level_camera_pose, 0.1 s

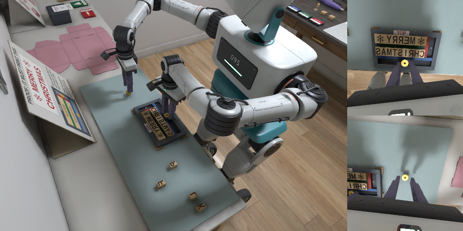R -154 762 822, 0 100 0, -45 0 89, 38. L 29 779 686, 0 100 0, -68 0 74, 28. Base. Camera 1626, 5 75 65, 100 -7 0
R461690456500600500455500589038 L507695421500600500432500574028 B500500500

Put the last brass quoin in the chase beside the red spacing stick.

L507695422500600500408500540028
